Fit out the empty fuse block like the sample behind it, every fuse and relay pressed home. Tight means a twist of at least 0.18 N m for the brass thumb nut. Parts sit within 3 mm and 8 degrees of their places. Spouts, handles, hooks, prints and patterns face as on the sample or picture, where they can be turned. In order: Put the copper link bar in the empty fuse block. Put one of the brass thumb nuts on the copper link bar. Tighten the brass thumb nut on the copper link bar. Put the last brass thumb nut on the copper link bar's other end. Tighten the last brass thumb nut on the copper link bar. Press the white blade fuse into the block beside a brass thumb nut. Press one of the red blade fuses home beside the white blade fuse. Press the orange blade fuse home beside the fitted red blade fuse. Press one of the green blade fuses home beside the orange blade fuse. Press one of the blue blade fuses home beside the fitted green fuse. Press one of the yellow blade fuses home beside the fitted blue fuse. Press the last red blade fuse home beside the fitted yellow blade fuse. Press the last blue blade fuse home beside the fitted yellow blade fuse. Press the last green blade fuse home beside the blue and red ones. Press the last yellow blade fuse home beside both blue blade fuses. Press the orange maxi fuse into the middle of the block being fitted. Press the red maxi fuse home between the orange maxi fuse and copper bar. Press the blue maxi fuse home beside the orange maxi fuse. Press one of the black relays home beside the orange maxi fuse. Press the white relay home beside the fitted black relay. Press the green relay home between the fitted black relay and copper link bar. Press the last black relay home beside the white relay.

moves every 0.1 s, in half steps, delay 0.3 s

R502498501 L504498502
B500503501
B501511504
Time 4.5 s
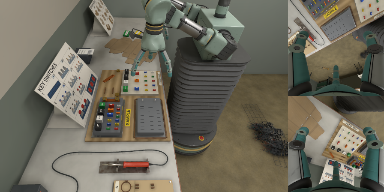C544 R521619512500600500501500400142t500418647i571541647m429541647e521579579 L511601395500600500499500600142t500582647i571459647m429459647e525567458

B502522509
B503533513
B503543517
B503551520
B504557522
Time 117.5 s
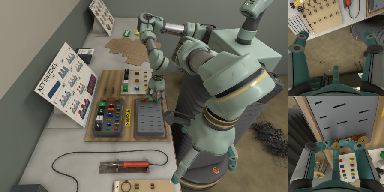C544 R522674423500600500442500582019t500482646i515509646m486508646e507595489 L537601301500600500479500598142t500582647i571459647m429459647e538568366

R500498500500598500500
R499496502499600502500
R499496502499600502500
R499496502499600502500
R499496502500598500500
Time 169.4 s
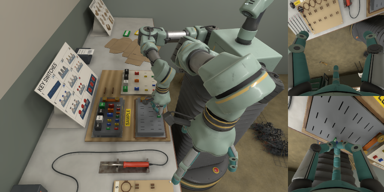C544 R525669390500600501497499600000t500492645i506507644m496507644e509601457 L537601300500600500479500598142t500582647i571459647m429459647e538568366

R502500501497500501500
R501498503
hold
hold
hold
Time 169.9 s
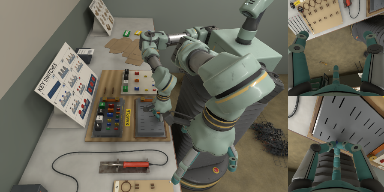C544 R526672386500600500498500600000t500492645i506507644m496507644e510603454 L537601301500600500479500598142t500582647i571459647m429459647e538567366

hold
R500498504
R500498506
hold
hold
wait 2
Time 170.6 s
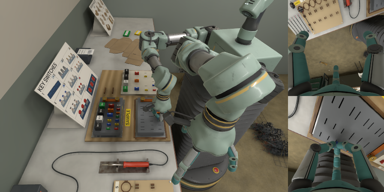C544 R525672387500600500497500600000t500492645i506507644m496507644e510603455 L537601300500600500479500598142t500582647i571459647m429459647e538567366

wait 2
R504500502
R506504502
R506508502
R506510502
R503518503
R503522503
R501522503t500528480i471480472m529479470
Rt500531476i468478466m532477464
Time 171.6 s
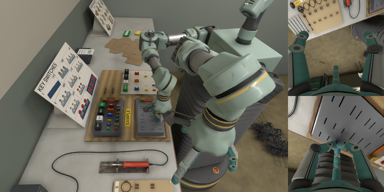C544 R526673387500600500497500600000t500492645i506507644m496507644e510605454 L537601300500600500479500598142t500582647i571459647m429459647e538567366

Rt500534472i465476460m535475458
Rt500535470i464476457m536475455
hold
R503514503
R503518503i464475458
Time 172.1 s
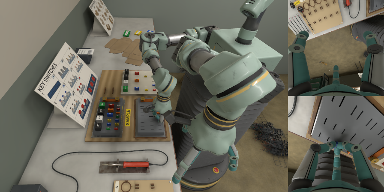C544 R526675387499600499498501600000t500493645i506507643m496507644e510606454 L537601301500600500479500598142t500582647i571459647m429459647e538568366

R503528503
R503532503t500534471
R502532505
R502516505
R502500505t500533472
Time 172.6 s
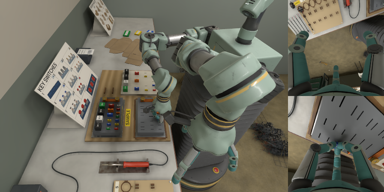C544 R526675387499600499498501600000t500493644i505507643m496508644e510606454 L537601301500600500479500598142t500582647i571459647m429459647e538568366

R502492505
hold
hold
Rt500530476i468477465m532476463
Rt500527481i471479472m529478470
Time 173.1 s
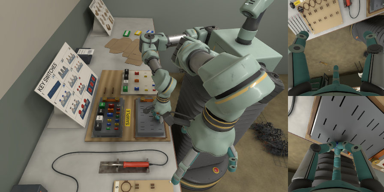C544 R526676387500600500497500600000t500493644i505507643m496507644e510606454 L537602300500600500479500598142t500582647i571459647m429459647e538568366

Rt500530476i468478466m532477464
Rt500526482i473481474m528480473
R501496503t500510495i489493493m511493493
R501494503t500499500i500501500m500501500
R501482503t500498499i501501500m499501500
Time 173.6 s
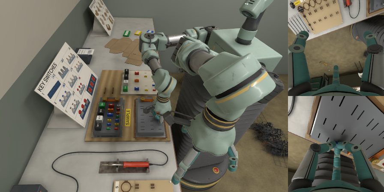C544 R526675387500600500497500600000t500492645i506507643m496507644e510606454 L537601300500600500479500598142t500582647i571459647m429459647e538567366

R500466504t500498499i502501500m498501500
R497456518t500497499i503501499m497501499
R493458538500502500500t500491501i508503501m491503501
R486470570t500491501i508502501m490503501
R476482598500504500500t500493501i508502502m491502502
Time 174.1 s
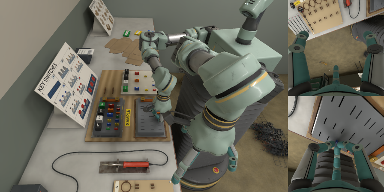C544 R526671388500600500497500600007t500488645i509508644m493508645e510603455 L537601300500600500479500598142t500582647i571459647m429459647e538567366

R468492628500506500500m494501501e481500627
R464496647500508500500t500498501i503501501e488502647
R462498657e498504660
R461498659500506500500
R464500652502506501500
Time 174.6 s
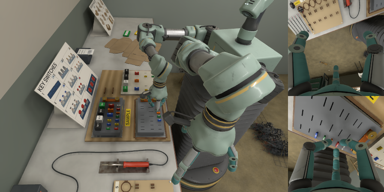C544 R519668412500600500501500600027t500479646i518511646m482511646e506600477 L537602301500600500479500598142t500582647i571459647m429459647e538568366

R467508640503506499500
R472522618503506499500
R477534596
R484538569500504500500
R489534545
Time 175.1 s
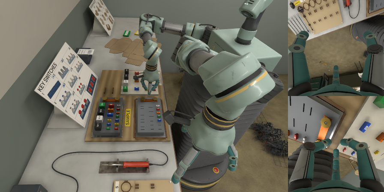C544 R512669440500600500505500600027t500478647i518511646m482511646e510600509 L537601301500600500479500598142t500582647i571459647m429459647e538567366

R496522524
hold
hold
hold
hold
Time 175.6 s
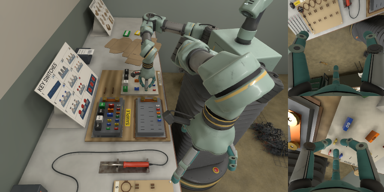C544 R510676450500600500507500600027t500478647i518511646m482511646e514604519 L537601301500600500479500598142t500582647i571459647m429459647e538568366

hold
R503498499
R502498496
hold
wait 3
R502506501t500505500i497498501m504497501
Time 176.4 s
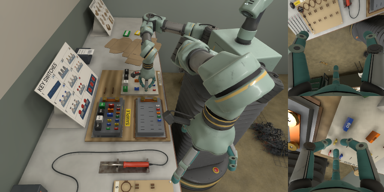C544 R510676449500600500507500600027t500478647i518511646m482511646e514604518 L537601301500600500479500598142t500582647i571459647m429459647e538568366

R504516500500498500500
R504518500t500505500i496497500m504497500
R503514499t500505500i495497500m506497500
R502508501t500505500i495497500m506497500
Rt500505500i495497500m505497500
R502500501t500505500i495497500m506496500
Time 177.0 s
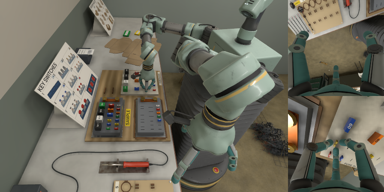C544 R510679449500600500506500600015t500485647i514508647m487508647e514606518 L537601301500600500479500598142t500582647i571459647m429459647e538568366

Rt500501500i495497500m501499499
Rt500508496i490494494m511493493
Rt500523485i473484477m529482475
R502490501t500535472i463477458m540476457
R502476501t500538468i462476453m539475452
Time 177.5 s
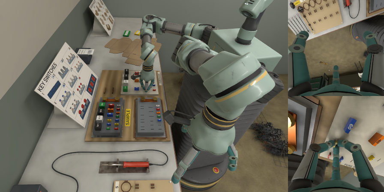C544 R510679449500600500506500600006t500488647i508506647m491506647e514606518 L537601301500600500479500598142t500582647i571459647m429459647e538568366

R504456491t500532475i466478462m535477461
R508440477t500527481i470481471m530480470
R513436453500498500500t500526482i471481472m529480471
R520446426502496501500
R526464398
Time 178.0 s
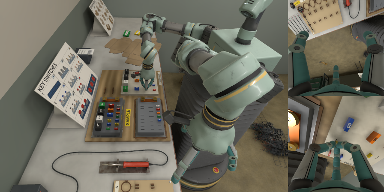C544 R510674448500600500506500600000t500491645i505505645m496505645e513603517 L537601301500600500479500598142t500582647i571459647m429459647e538568366

R531480376500496500500
R534490363500494500500
R536496359
R539498358500494500500
R539498358
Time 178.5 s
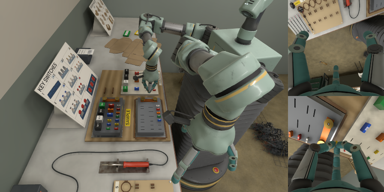C544 R515666427500600500503500600000t500490645i505505645m496505645e507599496 L537601301500600500479500598142t500582647i571459647m429459647e538568366

R537498361498494499500
R534498369
R531504387497496501500t500528480i469480469m531479468
R525512406t500527482i471481472m529480471
R519520430497498501500
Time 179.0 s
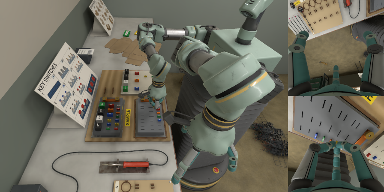C544 R522666396500600501499499600000t500490645i505505645m496505645e508599464 L537601300500600500479500598142t500582647i571459647m429459647e538568366

R513526453
R509522473499498502500
R505514489
hold
hold
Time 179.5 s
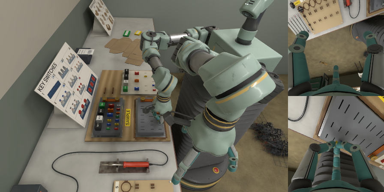C544 R526671381500600500498500600000t500490645i505505645m496505645e512602449 L537601300500600500479500598142t500582647i571459647m429459647e538568366

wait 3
R500496504
hold
R502496505
R502498505
hold
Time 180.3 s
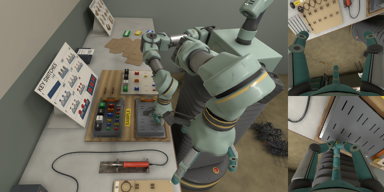C544 R526672381499600500498500600000t500490645i505505645m496505645e512603449 L537601300500600500479500598142t500582647i571459647m429459647e538568366

R501498503
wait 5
R505500504
R507504503
R507508503
R504512502
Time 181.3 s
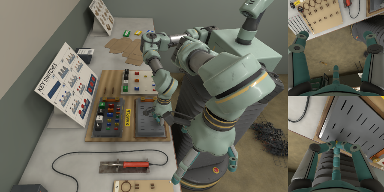C544 R526672381499600500498500600000t500490645i505505645m496505645e512603449 L537601300500600500479500598142t500582647i571459647m429459647e538568366

R503518503
R501524503
Rt500528480i469480469m531479468
R501518503t500531476i466479463m534477462
R501518503501500498500t500534472i464477457m536476456
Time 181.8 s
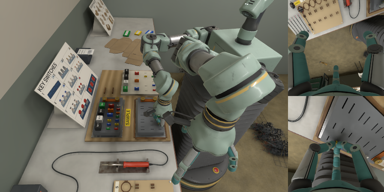C544 R526674381499600500498500600000t500490645i505505645m496505645e512604449 L537601301500600500479500598142t500582647i571459647m429459647e538568366

Rt500535470i463476454m538475453
Rt500535471
hold
R503520503
R502528505
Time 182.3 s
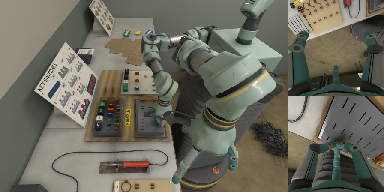C544 R526675381500600500498500600000t500492644i505506644m496506644e512605449 L537601301500600500479500598142t500582647i571459647m429459647e538568366

R502532505
R500532504
R501520503
R500502504t500534472
R500494504
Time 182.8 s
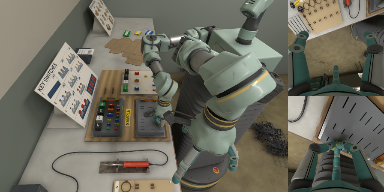C544 R526676381499600499498501600000t500492644i505506644m496506644e512606449 L537601301500600500479500598142t500582647i571459647m429459647e538568366

hold
R503494503m537475453
hold
Rt500533474i464477458m536476457
Rt500533473
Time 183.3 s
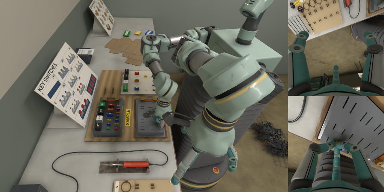C544 R526675381500600500497500600000t500492644i505505644m496506644e512605449 L537602300500600500479500598142t500582647i571459647m429459647e538568366

Rt500528480i469480468m531479467
R503496503t500510495i487492492m513492492
Rt500499500i501500500m499500500
R501482503t500498500i501501500m498501500
R500466504t500498499i502501499m498501499
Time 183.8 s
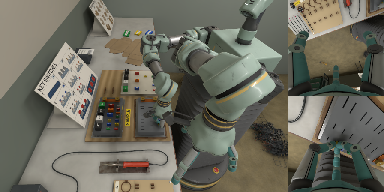C544 R526675381500600500498500600000t500491645i506505645m496506645e512605449 L537601300500600500479500598142t500582647i571459647m429459647e538567366

R500456515t500498499i502501499m497501499e495478517
R500456535t500491501i509504501m490504501e489484530
R497470564i509504501m490504501e482486558
R495482589i508503501m491503501e476494581
R494494617t500497501i505502501m495501501e475500605
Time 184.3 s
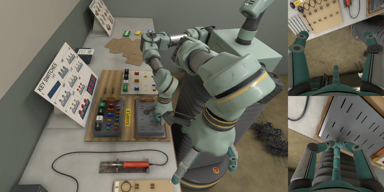C544 R526670383500600500498500600010t500485645i510508645m491508645e511602451 L537602300500600500479500598142t500582647i571459647m429459647e538568366

R493496634e478496623
R494498643t500499500m498500501e484500635
R493498645e493498640
R492498647
R493498645
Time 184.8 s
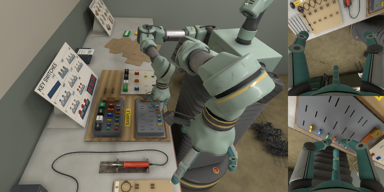C544 R524668410500600500498500600027t500478647i518511646m482511646e506600474 L537601301500600500479500598142t500582647i571459647m429459647e538568366

R493502638
R494506626
R496520607
R496532585
R498538562
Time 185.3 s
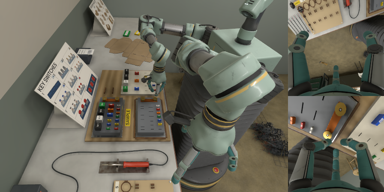C544 R523668437500600500498500600027t500478646i518511646m481511647e509600505 L537601301500600500479500598142t500582647i571459647m429459647e538568366

R498536540
R501522522
hold
hold
hold
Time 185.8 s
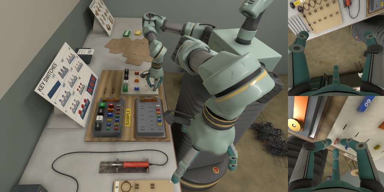C544 R522675450500600500497500600027t500478646i518511646m481511647e514604518 L537601301500600500479500598142t500582647i571459647m429459647e538568366

hold
hold
R501498498
R502498496
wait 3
R503508499t500504500i497498500m504498500
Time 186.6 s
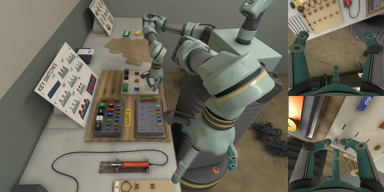C544 R522676450500600500498500600027t500478646i518511646m481511647e514604518 L537601301500600500479500598142t500582647i571459647m429459647e538568366

R503518499500498500500t500505500i496497500
R503520499m505497500
R503516499t500505500i496497500m505497500
Rt500505500i496498500m505497500
Ri496498500m505497500
Rt500505500i496498500m505497500
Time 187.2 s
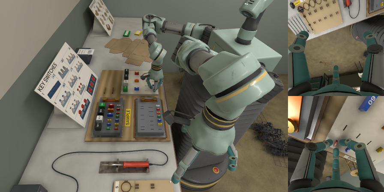C544 R522678449500600500497500600018t500483646i515509646m485509647e513606517 L537601301500600500479500598142t500582647i571459647m429459647e538568366

Rt500505500i496497500m505497500
Rt500506496i491495495m509494494
Rt500521486i473484478m527484477
R502492501t500533473i462477459m538477457
R502478501t500536469i463477455m537476454
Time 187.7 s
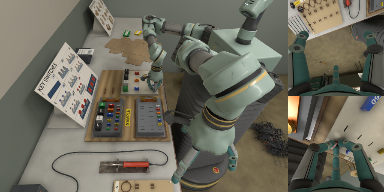C544 R522679449500600500497500600007t500489647i510507647m492506647e513606517 L537601301500600500479500598142t500582647i571459647m429459647e538568366

R502458490t500535471i464477456m537476454
R504440476t500533472i464477457
R504436450t500533473
R506446420
R507464390
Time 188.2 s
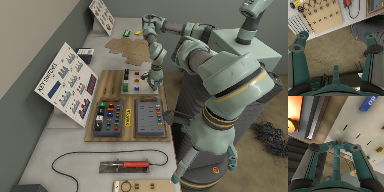C544 R522675449500600500497500600000t500491644i505506643m496506644e513603516 L537601301500600500479500598142t500582647i571459647m429459647e538568366

R509480365
R511490351
R514496345
R514498343
R512498342
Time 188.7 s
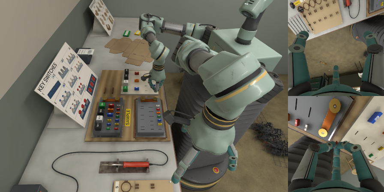C544 R523667425500600501497499600000t500491644i505506643m496506644e507599492 L537601301500600500479500598142t500582647i571459647m429459647e538568366

R512498349
R510498359
R509504376
R509512397497502501500
R506522424
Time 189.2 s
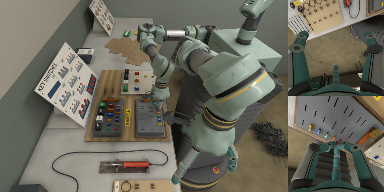C544 R525667392500600501497499600000t500491644i505506643m496506644e509599459 L537601300500600500479500598142t500582647i571459647m429459647e538568366

R504526450
R502522470
hold
R502504496
hold
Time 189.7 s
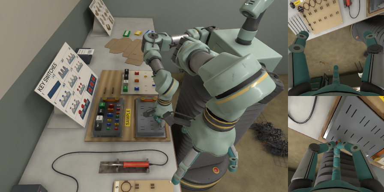C544 R526671375500600500498500600000t500491644i505506643m496506644e514603443 L537601300500600500479500598142t500582647i571459647m429459647e538568366

hold
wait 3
R502496505
hold
hold
hold
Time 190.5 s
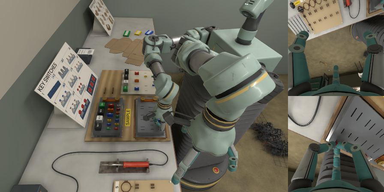C544 R526672374500600500498500600000t500491644i505506643m496506644e514603443 L537601300500600500479500598142t500582647i571459647m429459647e538568366

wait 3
R503500503
R502504505
R502510505
R501512503
R501518503
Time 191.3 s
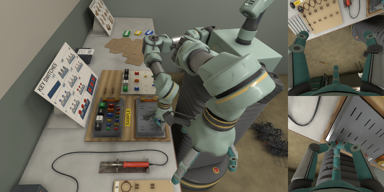C544 R526672375500600500498500600000t500491644i505506643m496506644e514603443 L537601300500600500479500598142t500582647i571459647m429459647e538568366

R502522501
R503520503
hold
hold
hold
